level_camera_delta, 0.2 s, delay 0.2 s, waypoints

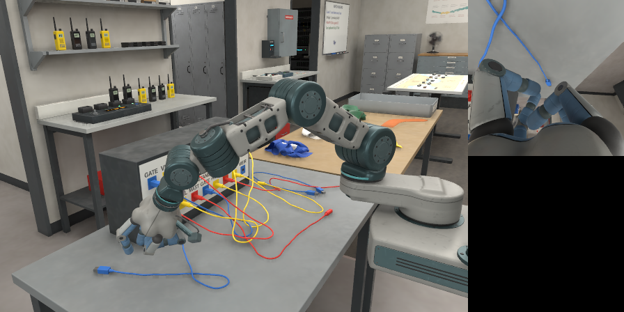R -226 475 752, -45 86 22, -86 -35 -37, 34, tips 0 -25 127, -23 0 98, 0 29 157, -28 0 158. Base. Camera 571, -1 31 95, 100 2 0

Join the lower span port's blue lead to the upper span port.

R445509514500496501501t500500500i500500500m500500499r500500500 B500500500
